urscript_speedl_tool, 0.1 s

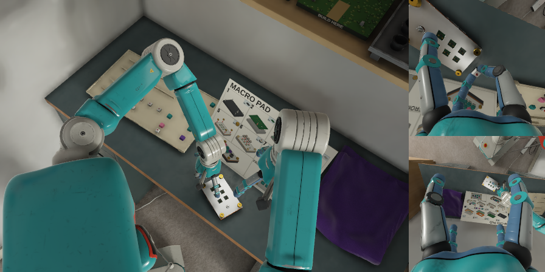R 163 686 269, 0 100 0, -26 0 97, 126, tips 0 -73 123, 72 0 123, 0 72 123, -72 0 123. L 55 1170 490, -1 100 1, -90 -1 -44, 10, tips 0 11 123, 83 0 119, 0 -12 123, -83 0 118. Base. Camera 1245, 3 88 48, 100 -4 0

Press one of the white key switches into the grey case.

speedl(in_tool([0.000, 0.000, 0.000, 0.00, 0.00, 0.00]), a=5) # right
rq_move(0) # right
set_thumb([0.000, 0.000, 0.000]) # right
set_index([0.000, 0.000, 0.000]) # right
set_middle([0.000, 0.000, 0.000]) # right
set_ring([0.000, 0.000, 0.000]) # right
speedl(in_tool([0.097, -0.079, 0.060, 0.02, 0.03, 0.15]), a=5) # left
rq_move(255) # left
set_thumb([0.000, 0.000, 0.000]) # left
set_index([0.000, 0.000, 0.000]) # left
set_middle([0.000, 0.000, 0.000]) # left
set_ring([0.000, 0.000, 0.000]) # left
set_base([0.000, 0.000, 0.00])
